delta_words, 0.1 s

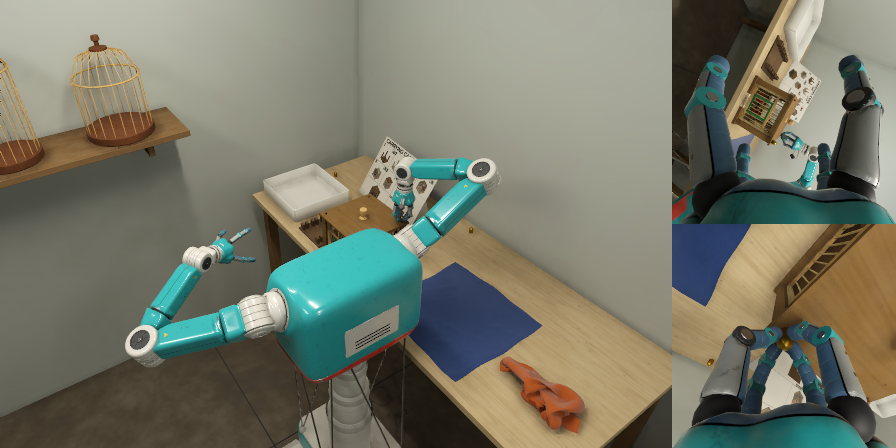R 228 1128 1580, 0 100 0, -54 0 84, 11, tips 0 -12 123, 14 0 123, 0 13 123, -11 0 123. L -362 1087 1373, 40 41 82, -73 -40 55, 126, tips 0 73 123, 73 0 123, 0 -73 123, -73 0 123. Base. Camera 1353, -1 59 81, 100 2 0

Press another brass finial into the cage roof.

R right 0 close 11t501504498i492500497m501492497r506500498 L right 0t500500500i500500500m500500500r500500500 B500500500
